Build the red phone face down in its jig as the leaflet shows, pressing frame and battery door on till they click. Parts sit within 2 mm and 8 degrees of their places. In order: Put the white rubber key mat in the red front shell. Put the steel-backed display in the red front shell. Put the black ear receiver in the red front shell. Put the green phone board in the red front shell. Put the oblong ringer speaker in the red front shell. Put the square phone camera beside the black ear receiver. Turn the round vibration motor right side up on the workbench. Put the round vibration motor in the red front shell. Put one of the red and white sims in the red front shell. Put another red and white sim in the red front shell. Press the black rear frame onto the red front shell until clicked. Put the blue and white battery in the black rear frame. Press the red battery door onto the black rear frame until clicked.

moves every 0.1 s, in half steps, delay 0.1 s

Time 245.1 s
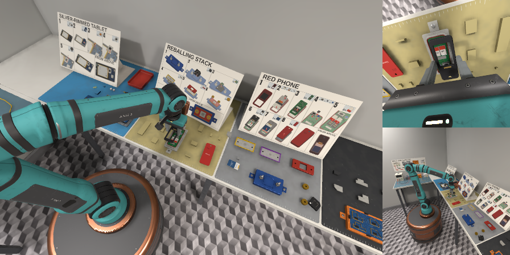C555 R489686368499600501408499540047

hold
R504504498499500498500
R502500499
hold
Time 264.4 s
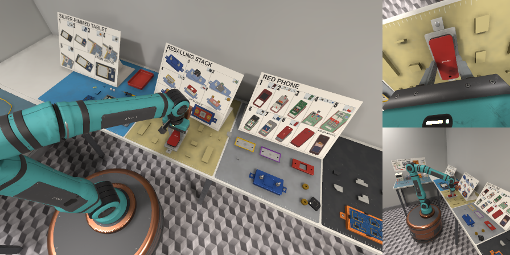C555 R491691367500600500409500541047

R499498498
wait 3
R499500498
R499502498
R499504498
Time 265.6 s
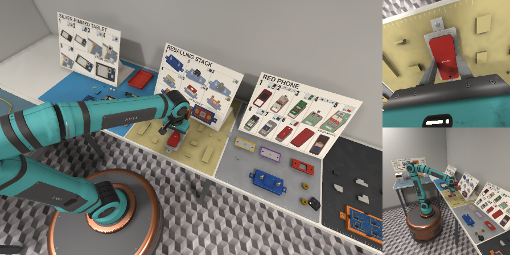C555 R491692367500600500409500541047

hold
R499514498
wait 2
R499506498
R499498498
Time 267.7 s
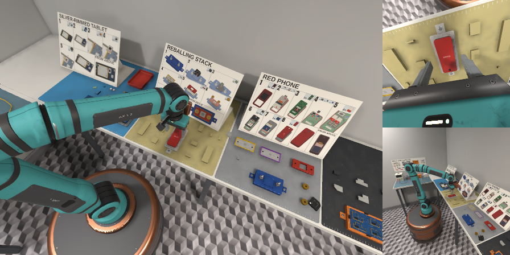C555 R490680365500600500409500541070

R489422476
R492442482
R495464489
R495482494500500500500
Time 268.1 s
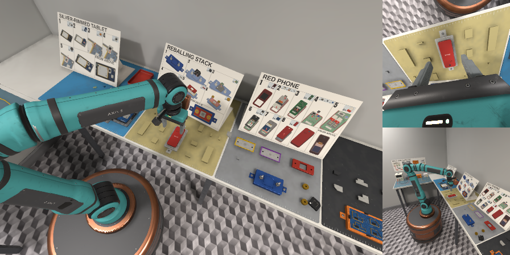C555 R488667361500600500409500541070

hold
hold
hold
hold
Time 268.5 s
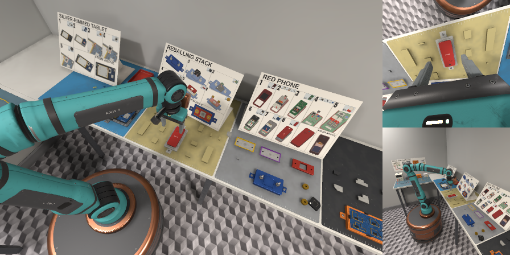C555 R488665360500600500409500541070

hold
hold
hold
hold
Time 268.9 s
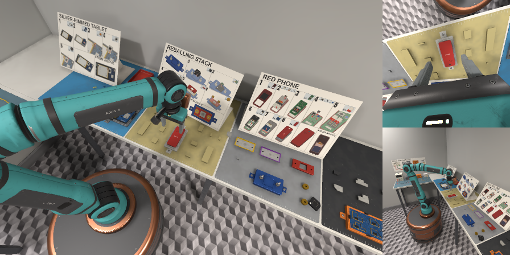C555 R488665360500600500409500541070

hold
hold
hold
hold
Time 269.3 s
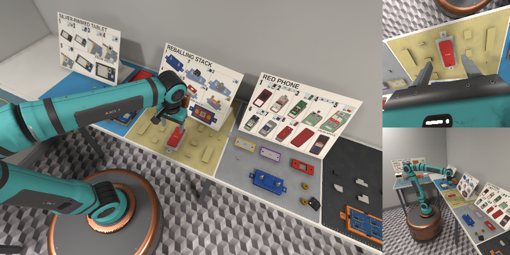C555 R488665360500600500409500541070

done
